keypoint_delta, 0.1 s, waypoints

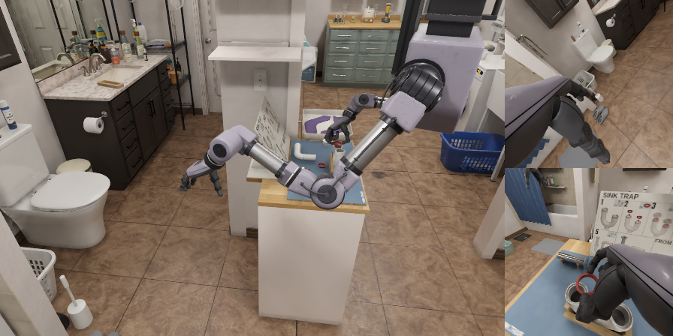R 384 754 1365, 2 83 -55, -99 8 9, 23, tips 16 19 109, 23 70 109, 5 44 68, -12 41 60, -27 39 54. L -169 655 900, 0 100 0, 89 0 -46, 96, tips 15 12 123, 26 -105 124, 5 -106 125, -16 -106 122, -40 -102 103. Base. Camera 919, -1 54 84, 100 2 0

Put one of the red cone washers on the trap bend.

R500500500486501500516499498t500504499i500497499m500500499r500500499l500500500 L500500501t500500500i500500500m500500500 B473490540
